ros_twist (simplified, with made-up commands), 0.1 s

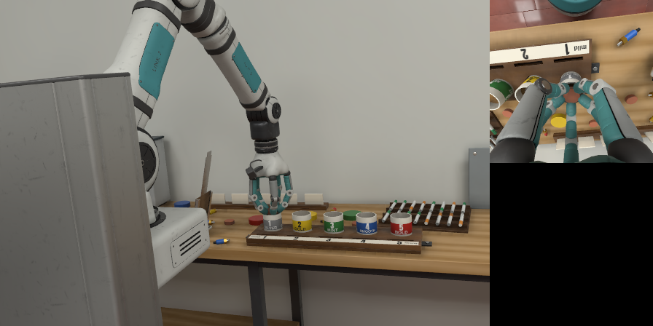R 555 -87 77, 3 1 -100, 86 52 3, 23, tips 0 -19 146, 18 -6 147, 12 16 147, -12 16 146, -18 -6 146. Base. Camera -591 -510 427, 91 38 -18, 37 -92 -9

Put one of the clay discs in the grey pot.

twist: {linear: {x: 0.000, y: 0.000, z: 0.000}, angular: {x: 0.00, y: 0.00, z: 0.00}}
gripper: {position: 0.008}
thumb: {thumb_x: 0.000, thumb_y: -0.016, thumb_z: 0.009}
index: {index_x: 0.033, index_y: -0.007, index_z: 0.023}
middle: {middle_x: 0.015, middle_y: 0.021, middle_z: 0.015}
ring: {ring_x: -0.017, ring_y: 0.032, ring_z: 0.029}
little: {little_x: -0.038, little_y: -0.006, little_z: 0.020}
cmd_vel: {linear: {x: 0.000, y: 0.000}, angular: {z: 0.00}}
